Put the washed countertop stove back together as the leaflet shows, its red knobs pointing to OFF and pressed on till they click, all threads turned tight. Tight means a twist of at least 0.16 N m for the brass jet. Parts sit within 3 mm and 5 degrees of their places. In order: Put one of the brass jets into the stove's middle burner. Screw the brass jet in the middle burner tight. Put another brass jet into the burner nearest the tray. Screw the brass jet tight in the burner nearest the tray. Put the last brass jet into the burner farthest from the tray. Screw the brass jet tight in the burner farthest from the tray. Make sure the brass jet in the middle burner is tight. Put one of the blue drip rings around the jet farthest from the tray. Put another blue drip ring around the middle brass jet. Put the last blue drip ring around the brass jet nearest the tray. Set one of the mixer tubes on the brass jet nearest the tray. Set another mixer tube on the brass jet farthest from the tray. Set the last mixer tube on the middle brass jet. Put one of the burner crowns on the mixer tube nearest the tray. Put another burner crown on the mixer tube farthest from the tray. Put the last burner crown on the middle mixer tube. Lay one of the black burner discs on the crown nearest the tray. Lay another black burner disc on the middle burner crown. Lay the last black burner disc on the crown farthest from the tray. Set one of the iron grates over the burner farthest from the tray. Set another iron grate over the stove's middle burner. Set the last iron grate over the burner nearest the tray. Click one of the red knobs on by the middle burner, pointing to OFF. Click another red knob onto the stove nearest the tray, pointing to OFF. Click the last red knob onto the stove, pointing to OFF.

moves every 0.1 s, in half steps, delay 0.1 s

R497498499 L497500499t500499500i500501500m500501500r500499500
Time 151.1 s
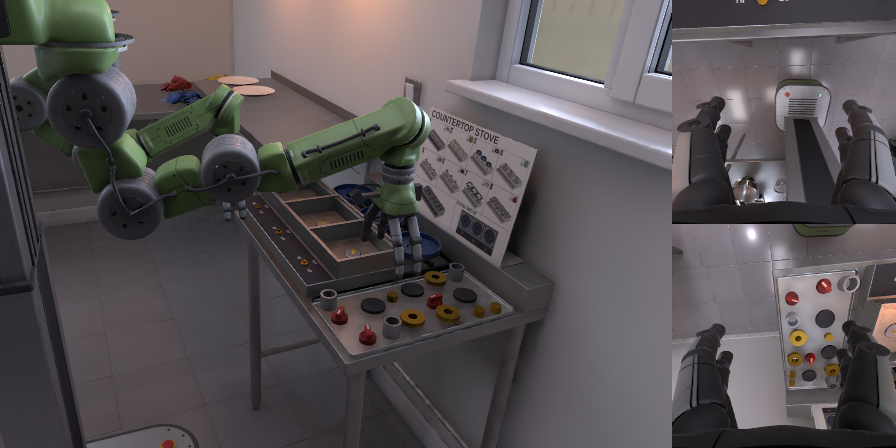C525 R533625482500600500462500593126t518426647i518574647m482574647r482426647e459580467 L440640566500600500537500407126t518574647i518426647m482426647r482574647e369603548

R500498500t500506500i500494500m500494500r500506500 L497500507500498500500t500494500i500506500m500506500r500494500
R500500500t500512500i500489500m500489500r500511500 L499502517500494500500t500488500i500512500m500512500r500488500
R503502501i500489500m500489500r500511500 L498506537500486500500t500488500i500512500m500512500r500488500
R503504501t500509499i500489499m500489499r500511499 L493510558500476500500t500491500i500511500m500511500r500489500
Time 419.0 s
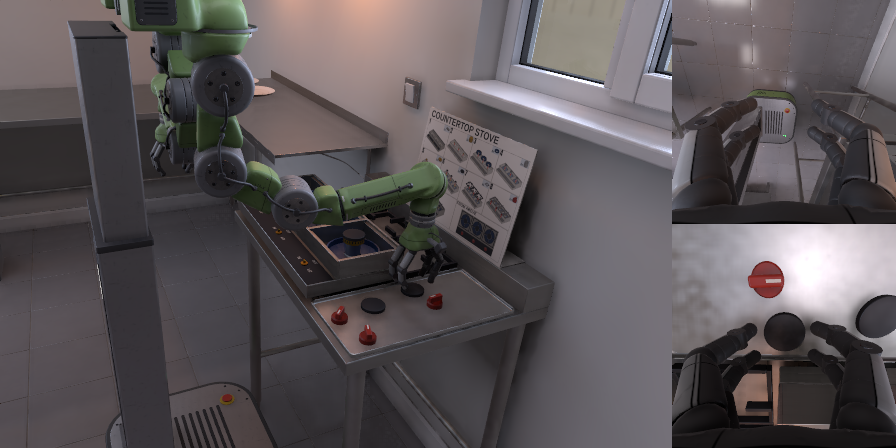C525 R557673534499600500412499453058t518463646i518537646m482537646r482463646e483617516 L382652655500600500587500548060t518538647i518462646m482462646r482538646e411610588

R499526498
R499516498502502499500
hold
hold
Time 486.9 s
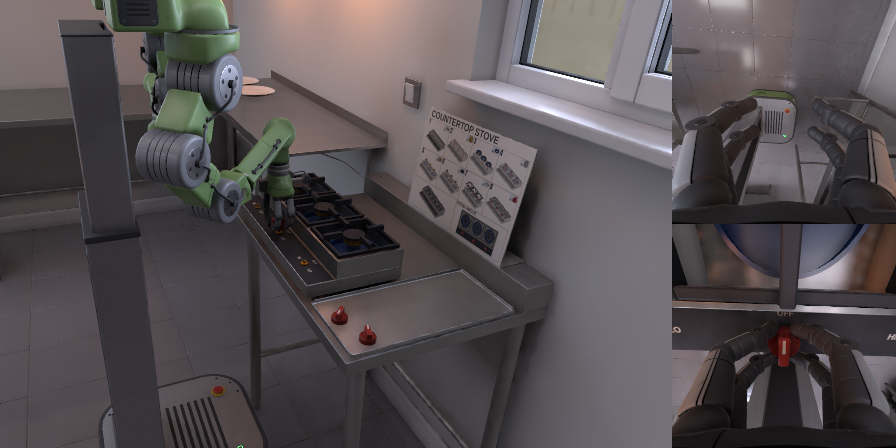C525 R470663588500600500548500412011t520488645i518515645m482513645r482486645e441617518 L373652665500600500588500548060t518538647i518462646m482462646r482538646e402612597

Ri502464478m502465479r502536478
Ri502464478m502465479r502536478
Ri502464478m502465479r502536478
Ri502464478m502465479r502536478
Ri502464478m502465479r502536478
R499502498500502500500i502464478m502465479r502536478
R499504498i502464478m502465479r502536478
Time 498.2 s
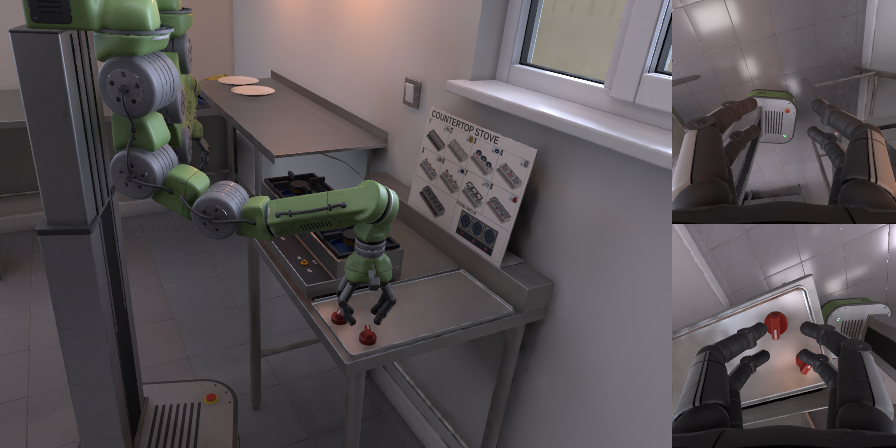C525 R523664486500600500401500489036t519474647i518526647m482526647r482474647e448614499 L391652667500600500598500520060t518538647i518462646m482462646r482538646e399613594

R502504499
R509514499500498500500
R515530497
R515542497500498500500
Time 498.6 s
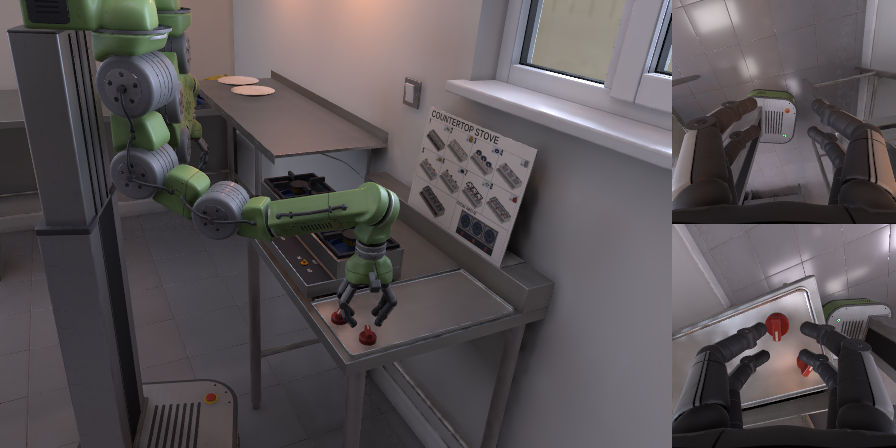C525 R525668486500600500401500489036t519474647i518526647m482526647r482474647e450615499 L391652667500600500598500520060t518538647i518462646m482462646r482538646e398613594

R509546496
R502540499
R497530499
R498516501
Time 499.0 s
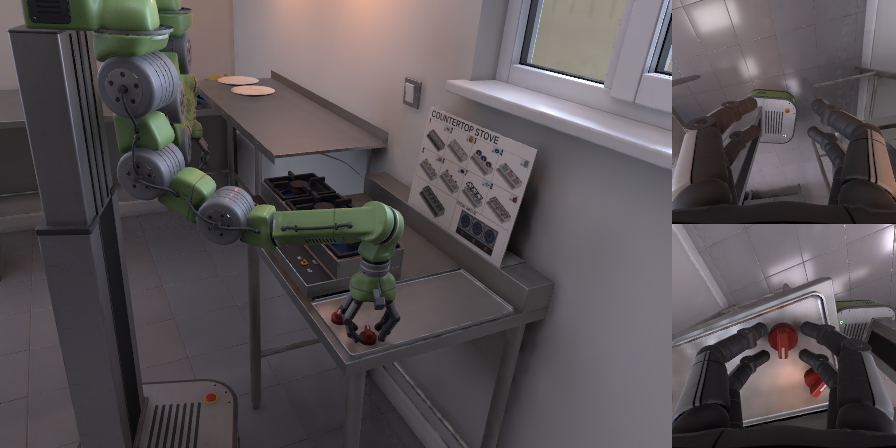C525 R526676485499600500401499488036t519474647i518526647m482526647r482474647e451617498 L391652667500600500598500520060t518538647i518462646m482462646r482538646e398613594

R498508501
hold
hold
Rt500503500i500497500m500497500r500503500
Rt500505500i500495500m500495500r500505500
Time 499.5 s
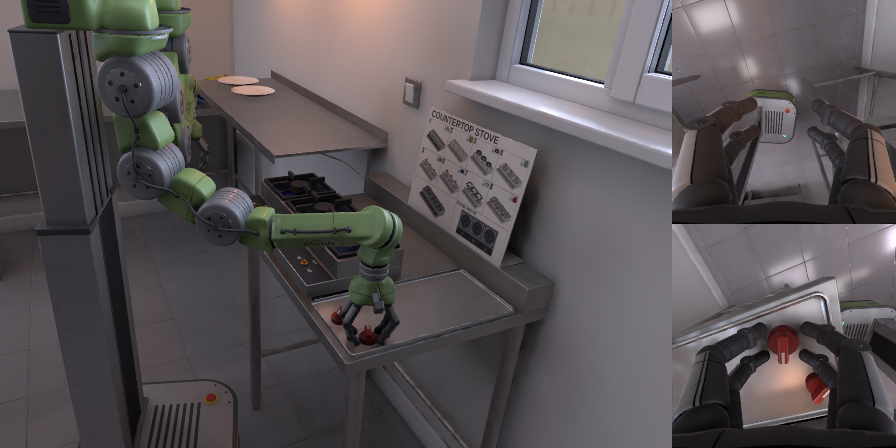C525 R526677486500600500401500488035t519475647i518526647m482526647r482474647e451617498 L391652667500600500598500520060t518538647i518462646m482462646r482538646e398613594

Rm500495500
Rt500505500i500495500m500495500r500505500
Rt500505500i500495500m500495500r500505500
Rt500505500i500495500m500495500r500505500
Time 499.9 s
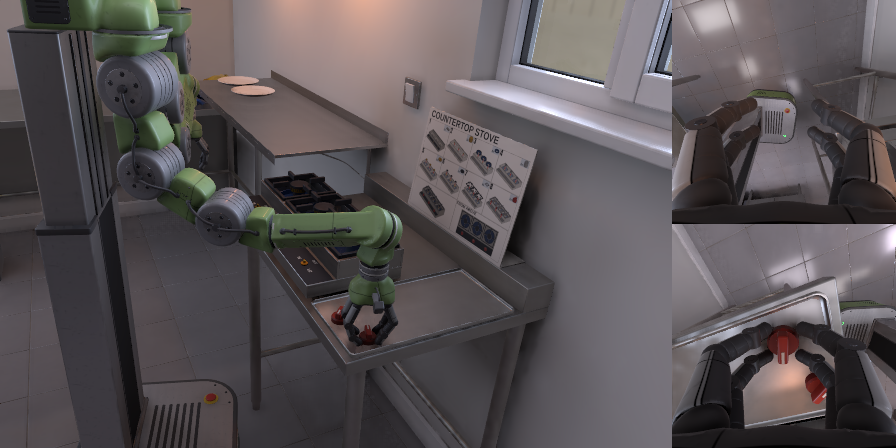C525 R526677486500600500401500488023t519481647i518520647m482520647r482480647e451617498 L391652667500600500598500520060t518538647i518462646m482462646r482538646e398613594

Rt500505500i500495500m500495500r500505500
Rt499500500i500495500m500499500r500505500
Rt500505498i500492497m500492497r500508497
Rt500516492i500477489m500476489r500523489
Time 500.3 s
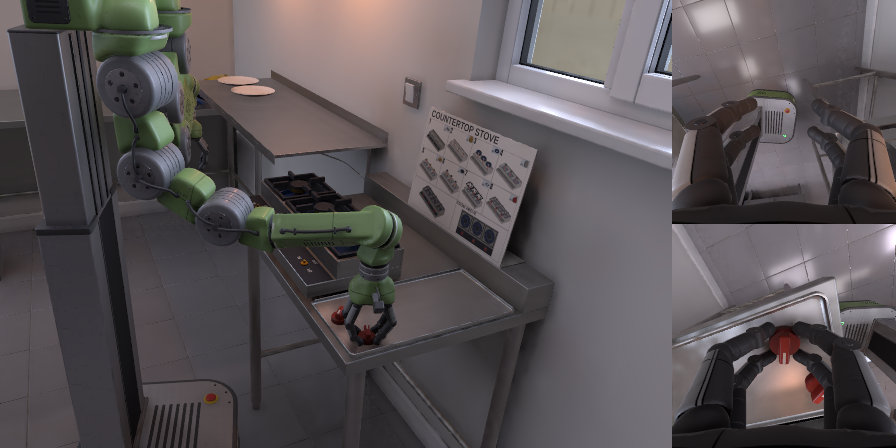C525 R526677486500600500401500488019t518483647i518517647m482518647r482483647e451617499 L391652667500600500598500520060t518538647i518462646m482462646r482538646e398613594

Rt500527486i500465479m500463479r500535479
Rt500527485i500463477m500462477r500537477
Ri500464479m500465479
hold
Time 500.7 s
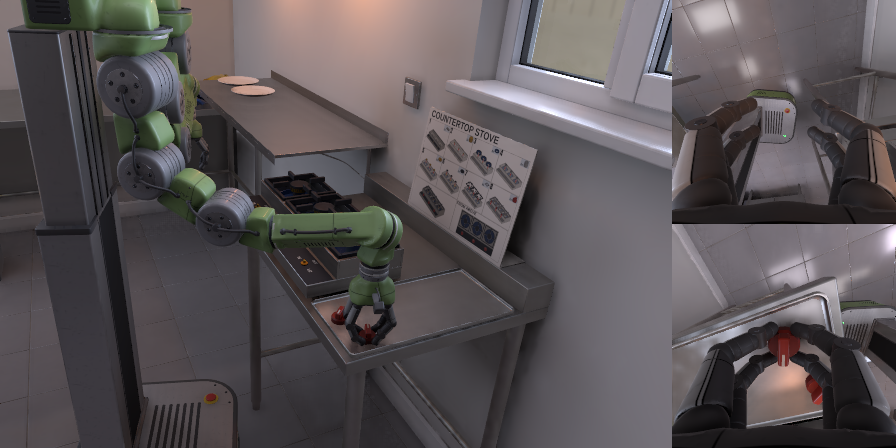C525 R526677486500600500401500488011t520487645i518515645m482513645r482486645e451618499 L391652667500600500598500520060t518538647i518462646m482462646r482538646e398613594

Rt498524487
hold
hold
R497486499
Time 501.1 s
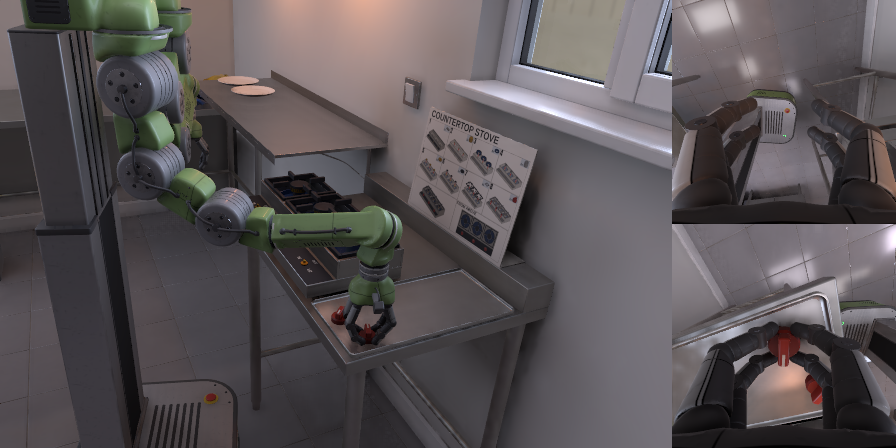C525 R526677486500600500401500488011t520487645i518515645m482513645r482486645e451618499 L391652667500600500598500520060t518538647i518462646m482462646r482538646e398613594

R497472502
R494448509500504500500
R488430518500510500500
R475422538500522500500
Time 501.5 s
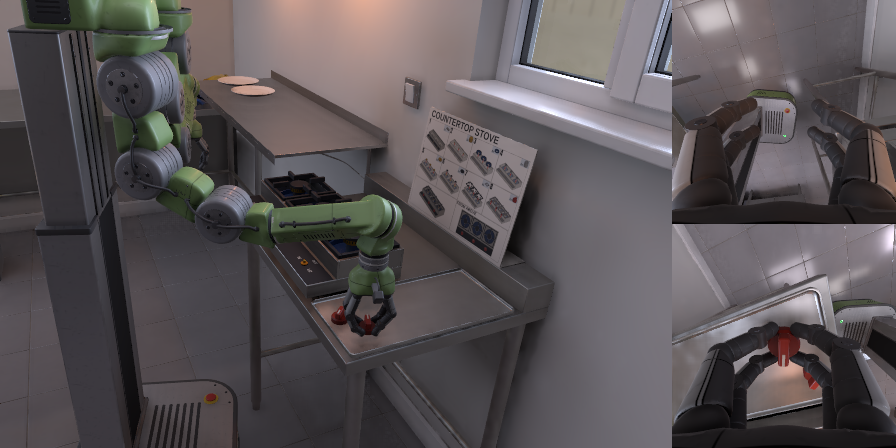C525 R525666488501600500400501493011t520487645i518515645m482513645r482486645e450615499 L391652667500600500598500520060t518538647i518462646m482462646r482538646e398613594

R461428560500534500500
R451444578501542502500
R445458587501548502500
R444472593501552502500
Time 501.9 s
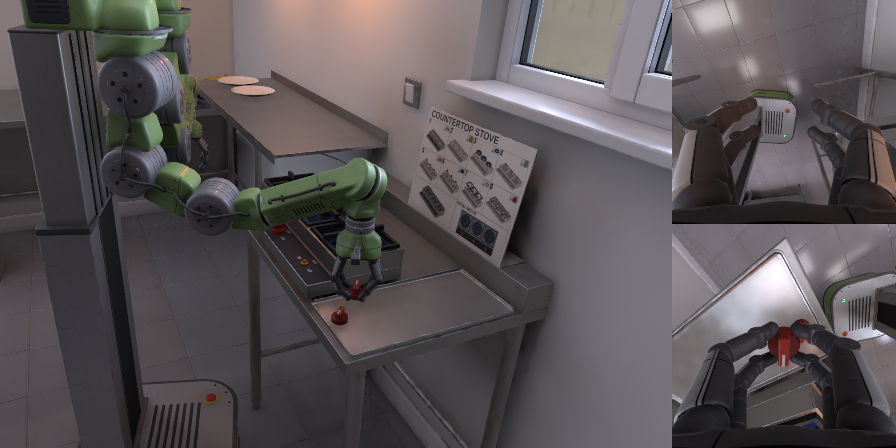C525 R515655504501600500403501524011t520487645i518515645m482513645r482486645e442614504 L391652667500600500598500520060t518538647i518462646m482462646r482538646e398613594

R442482594501554502500e456496524 Le500502500
R441492595502554503500
R441496595501554502500
R441500595501554502500
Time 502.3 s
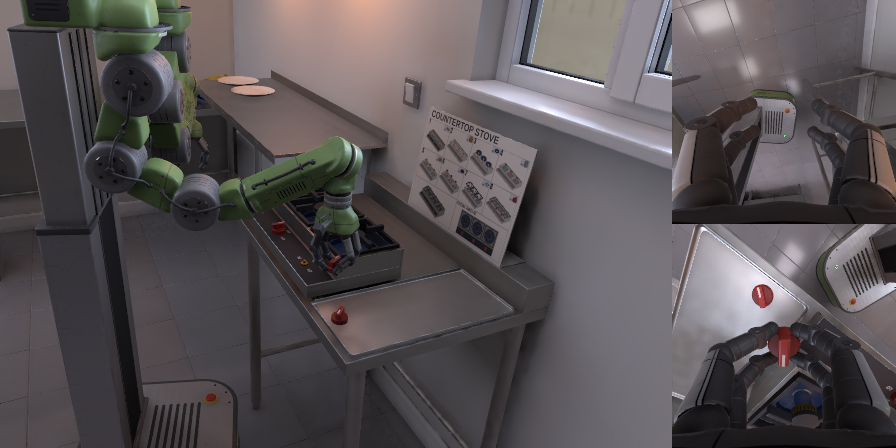C525 R505653521501600499416501554011t520487645i518515645m482513645r482486645e432615509 L391652667500600500598500520060t518538647i518462646m482462646r482538646e398613594

R441502595501552502500
R442510594502552503500
R445518587501550502500
R458532567501538502500
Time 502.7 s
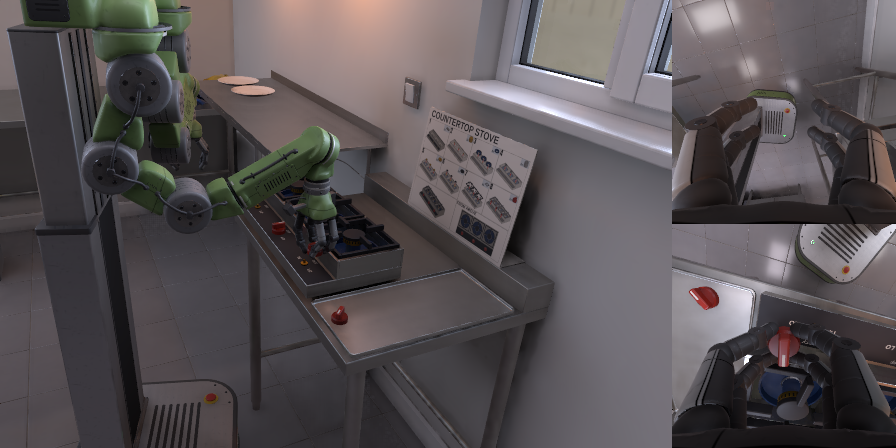C525 R494655540501600499441501581011t520487645i518515645m482513645r482486645e427620512 L391652667500600500598500520060t518538647i518462646m482462646r482538646e398613594

R471540546503526501500
R484536523503514501500
R493526507
R497514499
